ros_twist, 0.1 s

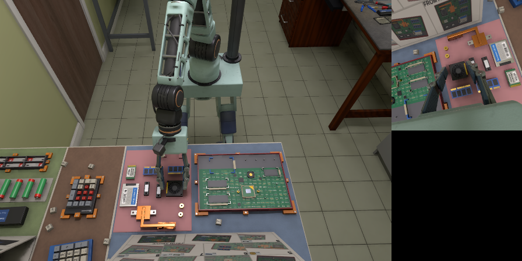R 567 -120 907, 44 -1 -90, -3 -100 0, 58. Base. Camera 922 -45 1648, -60 0 -80, 2 100 -2

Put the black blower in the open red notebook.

twist: {linear: {x: -0.003, y: 0.000, z: -0.012}, angular: {x: 0.01, y: 0.00, z: 0.04}}
gripper: {position: 0.058}
cmd_vel: {linear: {x: 0.000, y: 0.000}, angular: {z: 0.00}}
